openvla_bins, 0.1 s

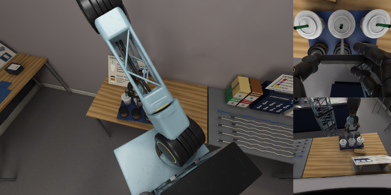R -81 -9 1093, 0 53 85, 97 20 -12, 89, tips 0 -55 176, 30 31 176, 0 57 178, -30 32 176. Base. Camera 1177, 0 -54 -84

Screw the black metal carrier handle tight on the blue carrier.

128 128 128 128 128 128 160 128 126 128 128 130 128 128 129 128 128 130 128 128 128 128
